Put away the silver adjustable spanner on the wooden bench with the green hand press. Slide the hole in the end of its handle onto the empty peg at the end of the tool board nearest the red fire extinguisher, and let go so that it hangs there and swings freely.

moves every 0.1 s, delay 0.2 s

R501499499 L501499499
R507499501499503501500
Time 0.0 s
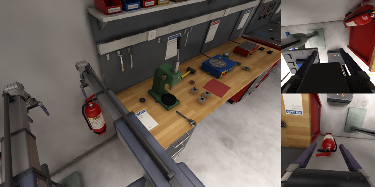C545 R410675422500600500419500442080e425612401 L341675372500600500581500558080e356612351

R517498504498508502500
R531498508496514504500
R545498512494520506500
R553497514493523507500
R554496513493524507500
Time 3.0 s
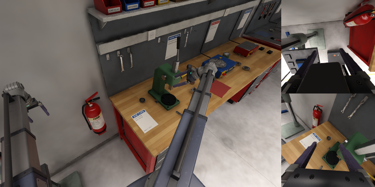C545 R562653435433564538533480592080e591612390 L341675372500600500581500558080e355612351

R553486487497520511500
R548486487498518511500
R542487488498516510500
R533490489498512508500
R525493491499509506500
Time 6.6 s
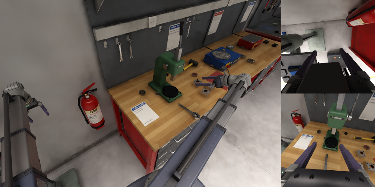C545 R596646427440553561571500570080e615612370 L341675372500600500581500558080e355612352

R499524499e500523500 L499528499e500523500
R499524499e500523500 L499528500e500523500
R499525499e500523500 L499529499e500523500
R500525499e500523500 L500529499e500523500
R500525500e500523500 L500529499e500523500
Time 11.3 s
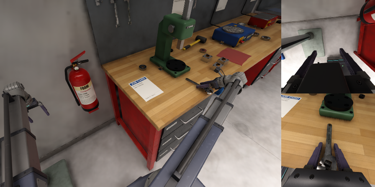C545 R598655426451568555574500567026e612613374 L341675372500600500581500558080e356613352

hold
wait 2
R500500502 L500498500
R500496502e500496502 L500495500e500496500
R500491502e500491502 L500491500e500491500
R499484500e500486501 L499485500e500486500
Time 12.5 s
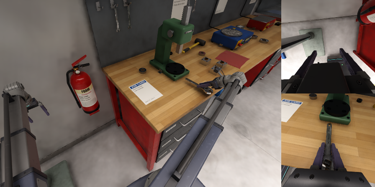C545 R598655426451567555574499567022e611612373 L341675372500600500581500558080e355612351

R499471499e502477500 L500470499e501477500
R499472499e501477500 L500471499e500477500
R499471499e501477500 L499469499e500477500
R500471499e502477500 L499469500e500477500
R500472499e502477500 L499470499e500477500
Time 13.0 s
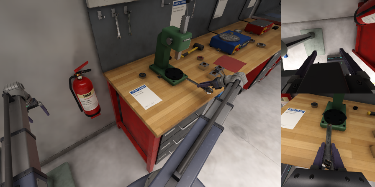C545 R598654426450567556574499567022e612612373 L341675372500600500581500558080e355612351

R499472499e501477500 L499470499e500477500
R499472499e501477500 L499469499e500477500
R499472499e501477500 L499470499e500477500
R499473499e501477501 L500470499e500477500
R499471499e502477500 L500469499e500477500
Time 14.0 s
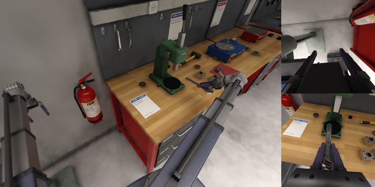C545 R598655426450567556574499567022e612612373 L341675372500600500581500558080e355612351

R500472499e501477501 L499470499e500477500
R499473499e501477501 L499471499e500477500
R499475499e500477501 L499473499e500477500
R499479499e499478502 L500478499e500478500
R500484499e500484502 L500484499e500484500
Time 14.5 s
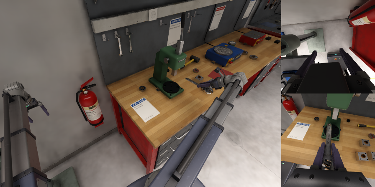C545 R598655426451567555574499567022e611612373 L341675372500600500581500558080e355612351

R499490499e501492501 L499491499e500492500
hold
R499498499
hold
hold
R493497500500499501500
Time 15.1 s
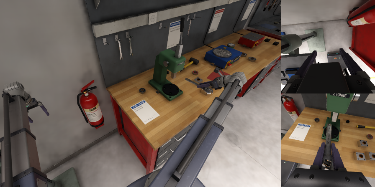C545 R598655426451568555574499567022e611612373 L341675372500600500581500558080e355612351

R484496501501498501500
R473494504502497501500
R464492506504497501500
R455490509505496502500
R448488512506496502500
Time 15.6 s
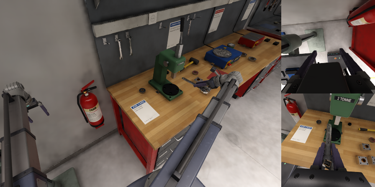C545 R588654428448566555572499570022e604612374 L341675372500600500581500558080e355612351

R447487515506496503500
R447486517507497503500
R448486519507498503500
R448485520507498504500
R449484521507499504500
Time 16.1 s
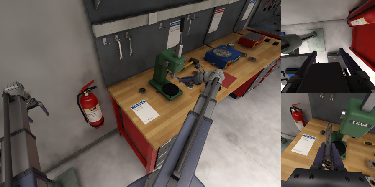C545 R561648437442557558568494573022e584612379 L341675372500600500581500558080e355612351

R450483521507500505500
R450482521507500505500 L500499499
R451482522507501505500
R451482522507501506500
R450481522506502506500
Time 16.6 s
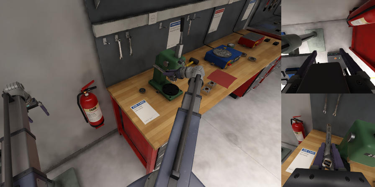C545 R535641448438545564568491573022e564612385 L341675372500600500581500558080e355612351

R451480522506502507500
R451480521506503507500
R451480520506503507500
R450480520506503507500
R451480519505504508500
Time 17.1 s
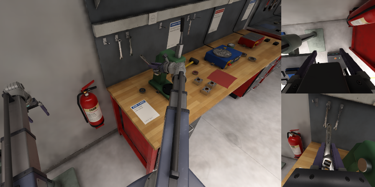C545 R509632460436531571572492569022e544612391 L341675372500600500581500558080e355612351

R450480518505504508500
R450480516505504508500
R450481515504504508500
R456483511504504507500
R462486508503504506500
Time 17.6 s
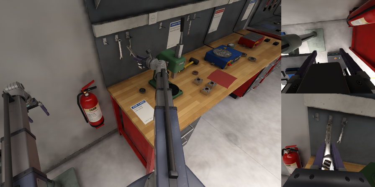C545 R483623470438516577578496563022e521612397 L341675372500600500581500558080e356612351

R472489505502503504500
R480492503502502503500
R487494501501501502500
R493496500501501501500
R496497499
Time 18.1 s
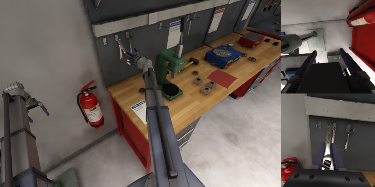C545 R469619474441509580581500559022e508612398 L341675372500600500581500558080e356612351

hold
hold
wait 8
R501498498
hold
hold
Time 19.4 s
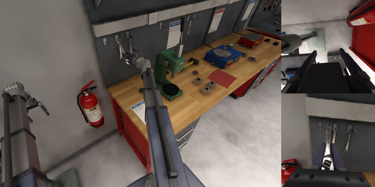C545 R468619474442509581581500559022e507612398 L341675372500600500581500558080e356612351

hold
R487496494501501501500
R475495490
R471495488
R475496490501500501500
R481497493
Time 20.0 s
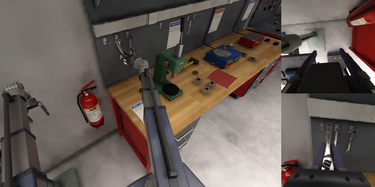C545 R460618471442508581582500558022e500612395 L341675372500600500581500558080e356612351

R485499495500500500500
R489500497
R492501498499499499500
R496502500
R499502500499500499500
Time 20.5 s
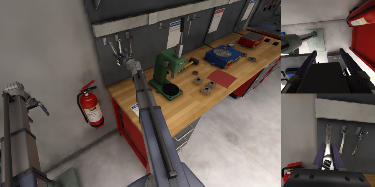C545 R453618469443508581582500558022e494612393 L341675372500600500581500558080e356612351

R499502500498500499500
R499503500498500499500
R499503501498500499500
R499503500
R499502500499500499500
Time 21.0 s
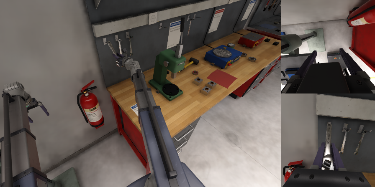C545 R452620470442512581581500558022e493612395 L341675372500600500581500558080e356612351

R499503500499500498500
R499505502498500498500
R498506503497500498500
R496508505496500498500
R495509506496500497500
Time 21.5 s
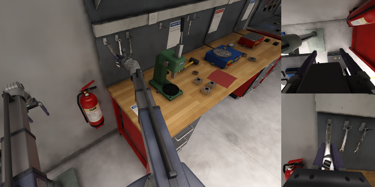C545 R451623471443516580581500558022e492612396 L341675372500600500581500558080e356612351

R494510508495500497500
R493511509495500497500
R491510510496500496500
R490509511496500497500
R490508513496500497500
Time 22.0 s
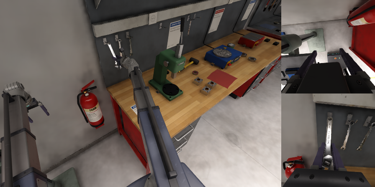C545 R448629475444525579581501558022e488612402 L341675372500600500581500558080e356612351

R491506514497500497500
R490505514497500498500
R490504513497500498500
R491504511
R492502509498500499500
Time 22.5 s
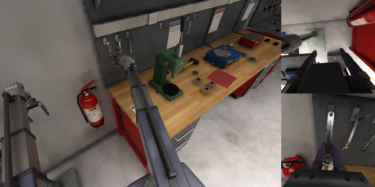C545 R442633484445533577581500558022e483612411 L341675372500600500581500558080e356612351

R496501505
hold
hold
R499501502499500498508
R496504506498501497500
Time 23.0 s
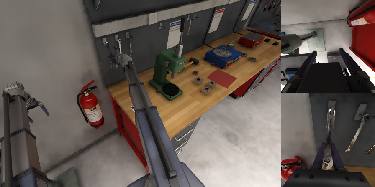C545 R440634487445534576581501558021e481612414 L341675372500600500581500558080e356612351

R493506509497500497500
R492507511497500498500
R492506511497500498500
R492505510498500498508
R493503508
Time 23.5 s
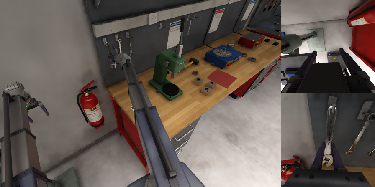C545 R437637491447538576582500557022e477613421 L341675372500600500581500558080e356613352

R495501506
R497500503 L500499500
hold
hold
hold
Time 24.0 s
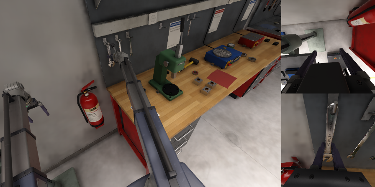C545 R435637495447539575582499557023e474612424 L341675372500600500581500558080e356612352

R499500499499500500528
hold
hold
hold
hold
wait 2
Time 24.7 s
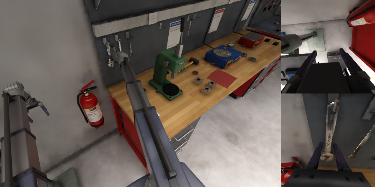C545 R434638495447540575582500557050e474613423 L341675372500600500581500558080e356613351

hold
R503499495
R508499489
R516494478502500501500
R524487466505500503500
R528480459507500505500
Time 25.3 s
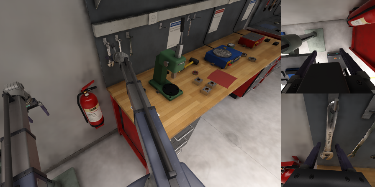C545 R436638492447540575582500557051e477612419 L341675372500600500581500558080e356612351

R529474459510500507500
R525474466510500507500
R518478475508500506500
R511485485505500504500
R504492493
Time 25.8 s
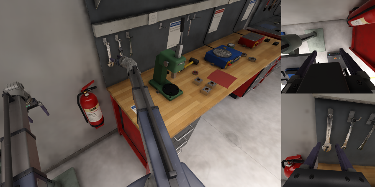C545 R449628474444524580582500557051e491612398 L341675372500600500581500558080e356612352

hold
hold
hold
hold
hold
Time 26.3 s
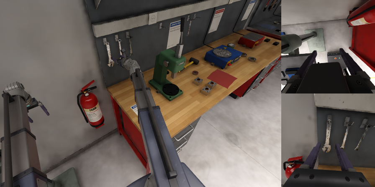C545 R451625471444520580582500557051e492612396 L341675372500600500581500558080e356612351

hold
hold
hold
hold
hold
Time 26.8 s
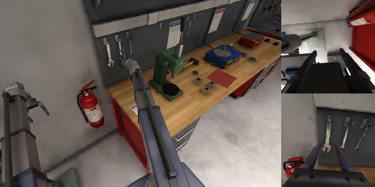C545 R451625471444520580582500557051e492612396 L341675372500600500581500558080e356612351

done
